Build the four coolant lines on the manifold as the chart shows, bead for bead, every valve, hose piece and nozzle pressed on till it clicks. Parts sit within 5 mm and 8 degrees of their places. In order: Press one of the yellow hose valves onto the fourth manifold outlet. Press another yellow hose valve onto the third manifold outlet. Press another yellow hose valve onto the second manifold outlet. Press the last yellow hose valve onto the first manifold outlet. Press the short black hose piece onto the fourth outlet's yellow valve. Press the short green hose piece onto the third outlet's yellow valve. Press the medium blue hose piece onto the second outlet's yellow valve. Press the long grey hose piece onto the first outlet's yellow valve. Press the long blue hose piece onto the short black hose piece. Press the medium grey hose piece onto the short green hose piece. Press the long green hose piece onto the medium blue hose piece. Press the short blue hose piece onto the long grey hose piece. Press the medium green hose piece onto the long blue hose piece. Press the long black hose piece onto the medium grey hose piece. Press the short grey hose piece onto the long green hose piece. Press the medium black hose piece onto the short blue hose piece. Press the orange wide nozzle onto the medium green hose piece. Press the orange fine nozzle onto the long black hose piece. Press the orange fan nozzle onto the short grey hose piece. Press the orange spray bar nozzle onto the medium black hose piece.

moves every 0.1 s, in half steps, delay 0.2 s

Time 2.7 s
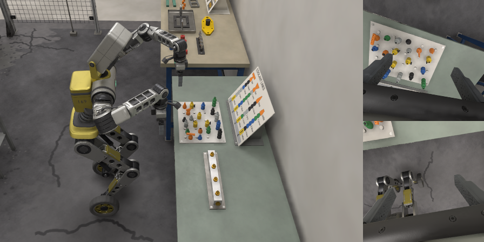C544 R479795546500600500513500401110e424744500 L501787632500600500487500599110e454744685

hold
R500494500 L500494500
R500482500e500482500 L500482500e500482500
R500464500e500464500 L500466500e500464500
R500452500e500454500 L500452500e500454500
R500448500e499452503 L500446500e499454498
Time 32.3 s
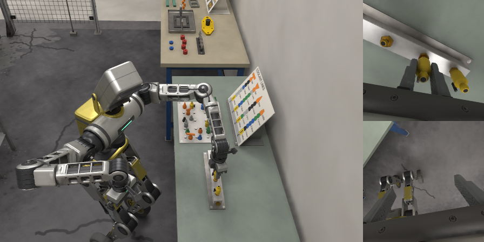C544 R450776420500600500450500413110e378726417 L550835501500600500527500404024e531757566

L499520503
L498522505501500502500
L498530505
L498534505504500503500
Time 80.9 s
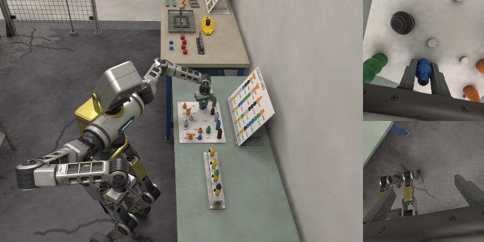C544 R450776420500600500450500413110e378726416 L542853646500600500404500471025e473775644

L504454447e492498502
L507456421e500498500
L508462405e514498498
L508470396e522496496
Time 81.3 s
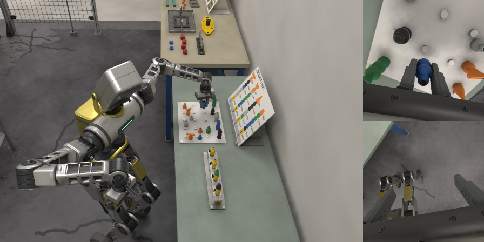C544 R450776420500600500450500413110e378726416 L542843636501600500404501471025e472774644

L507474395
L507476393
L507478393
L507478395
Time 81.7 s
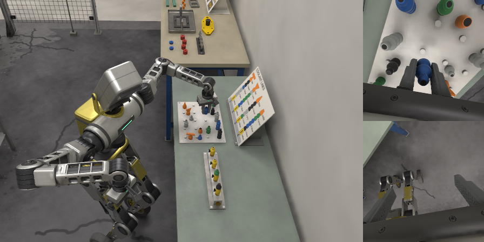C544 R450776420500600500450500413110e378726416 L544837613500600500404501471025e479772643

L507478395
L508478392
L508476392
L507476395
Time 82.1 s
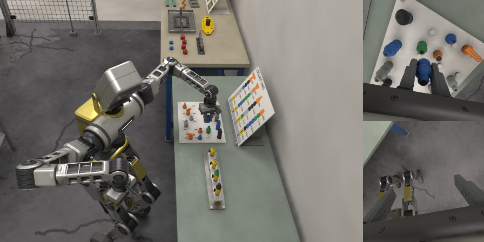C544 R450776420500600500450500413110e378726416 L545832590500600501404500471025e492768638

L507478395
L507478395e570470442
L507478395e567462437
L509476394e567466426
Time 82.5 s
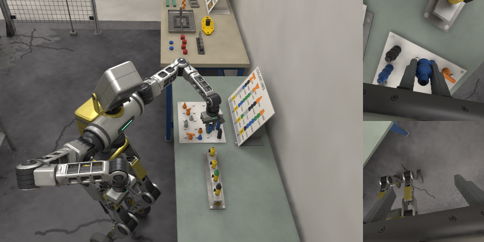C544 R450776420500600500450500413110e378726416 L546828570500600501404500471025e504764630

L509476394e561470422
L507480393
L507482395
L506488402
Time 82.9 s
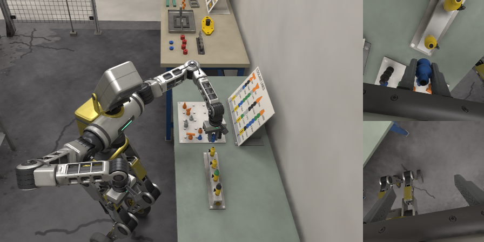C544 R450776420500600500450500413110e378726416 L548822544500600501404500471025e521755609

L506494411
L504508429
L504516447
L503518470
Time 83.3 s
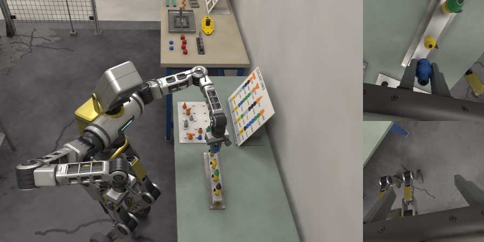C544 R450776420500600500450500413110e378726416 L549821525500600501404500471025e528753592

L501516488
L501510497
L500504500
hold
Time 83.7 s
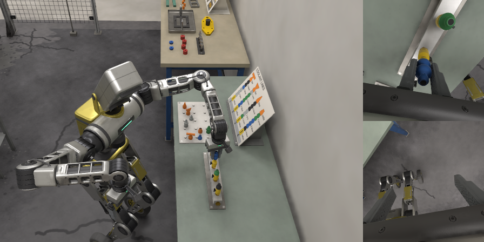C544 R450776420500600500450500413110e378726416 L549825521500600500404500471025e529754588

hold
L499512503
L499522503
L500526500e501504497
L500522500e501502497
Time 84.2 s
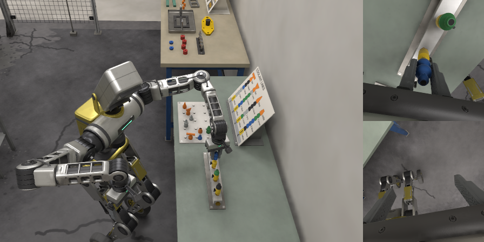C544 R450776420500600500450500413110e378726416 L549826521500600500404500471025e529755588

L501520502
L500520504501500502500
L498528505
L498532505
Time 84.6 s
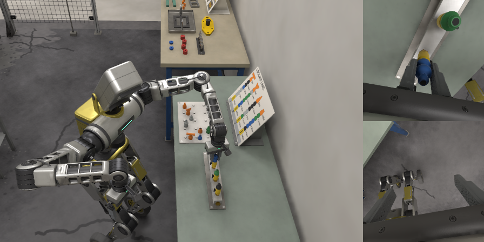C544 R450776420500600500450500413110e378726416 L549829521501600500404500471025e529756588

hold
hold
L500516504
L499504503500500500500
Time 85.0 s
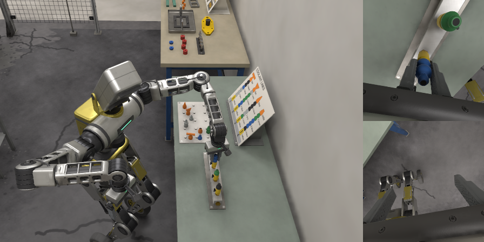C544 R450776420500600500450500413110e378726416 L549830521500600500404500471025e530756588

L500498500
L500496500
hold
hold
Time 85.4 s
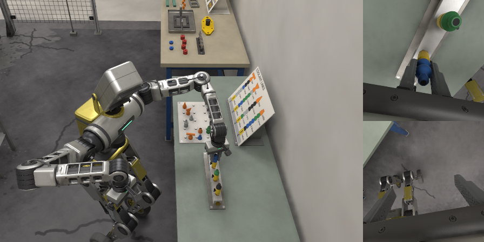C544 R450776420500600500450500413110e378726416 L549830521500600500404500471025e529756588

L500498500500500500511
hold
L500500500
hold
hold
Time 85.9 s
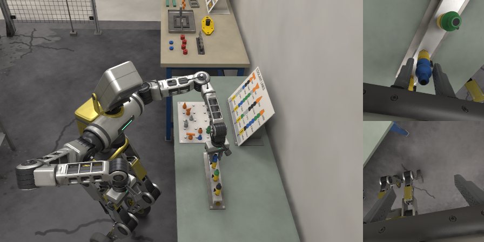C544 R450776420500600500450500413110e378726416 L549829521500600500404500471036e529756588

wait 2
L498488501
L498472501
L500450500
L502436504
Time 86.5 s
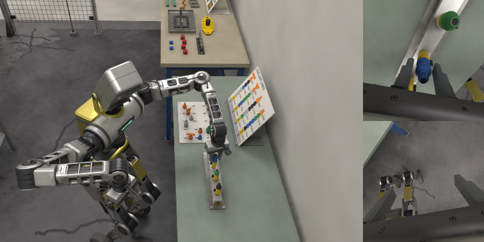C544 R450776420500600500450500413110e378726416 L549827521500600500404500471036e529755588

L504446522
L506464546
L508484574
L509498593e470506576
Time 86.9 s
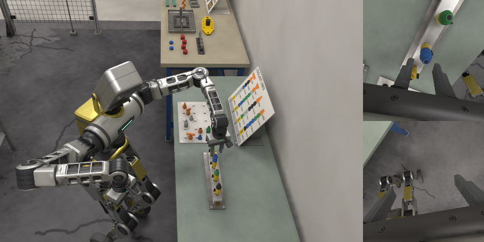C544 R450776420500600500450500413110e378726416 L550816524500600500404500471036e528752591

L511508603e462510582
L511512603
L511514603
L511516603
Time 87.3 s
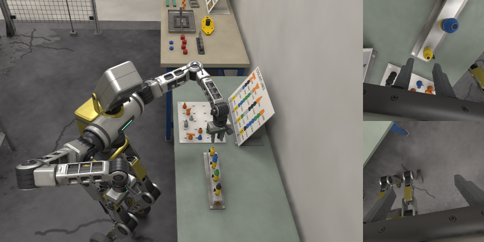C544 R450776420500600500450500413110e378726416 L552816544500600499404500471036e522753607

L512516605
L512518605
L511516603
L511516603
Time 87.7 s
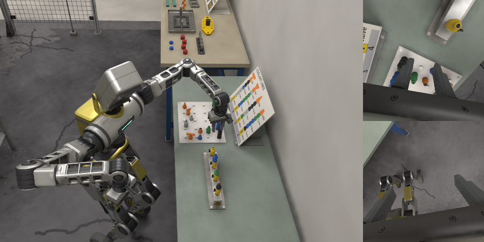C544 R450776420500600500450500413110e378726416 L555820569500600499404500471036e509760625

L511516603
L511518603
L513518602
L512520600
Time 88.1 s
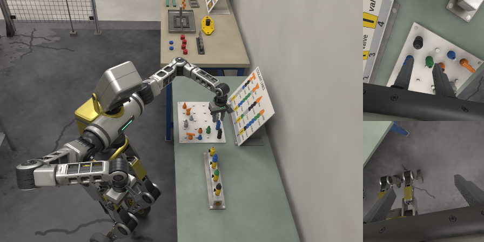C544 R450776420500600500450500413110e378726416 L557823589500600499404500471036e501764632

L511520592
L508522582
L507524565
L506524546
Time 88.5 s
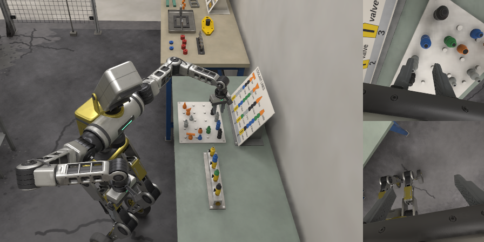C544 R450776420500600500450500413110e378726416 L560828612500600499404500471036e493767637

L504520527
L502516513
L500508504
hold
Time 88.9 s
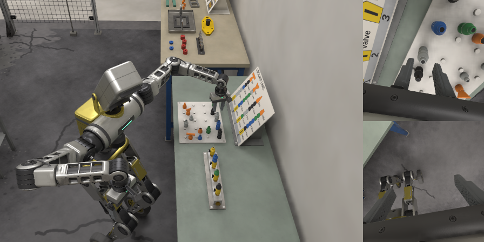C544 R450776420500600500450500413110e378726416 L561832619500600500404500471036e492767637

hold
L500516500
L500534500
L500548500
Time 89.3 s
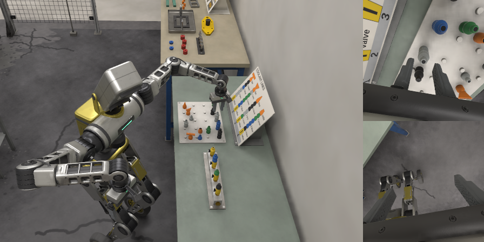C544 R450776420500600500450500413110e378726416 L561833619500600500404500471036e492767637

L501554497
L499548498
L500538500
L500526500
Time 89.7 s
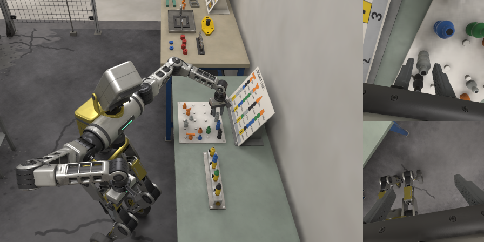C544 R450776420500600500450500413110e378726416 L561844618500600500404500471036e494767636

L500516500
L500506500
hold
L500500500500500500464
